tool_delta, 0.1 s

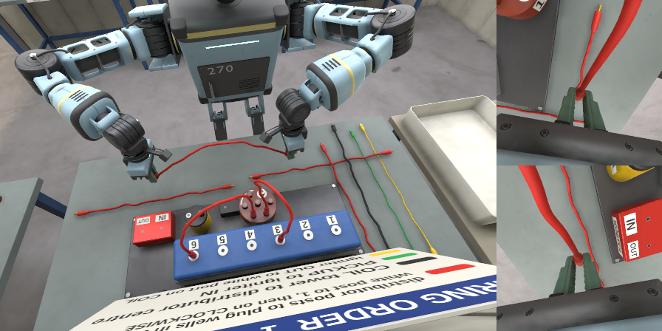R -333 635 371, -4 100 -2, 7 -2 -100, 14. L 111 635 449, 7 100 0, -19 1 98, 14. Base. Camera 765, -4 84 54, 100 4 0

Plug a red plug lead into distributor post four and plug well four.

R525521489500518505487 L498476491500517498486
